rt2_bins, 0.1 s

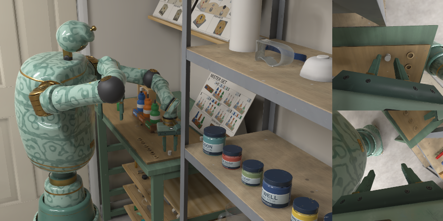R 267 -71 233, 1 -2 -100, 100 2 1, 74. L 493 60 44, 0 0 -100, -95 -30 0, 36. Base. Camera 742 -1673 873, -14 93 -35, 99 15 0

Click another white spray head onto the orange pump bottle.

0 128 128 128 128 128 128 83 127 128 125 128 128 128 172 128 128 128
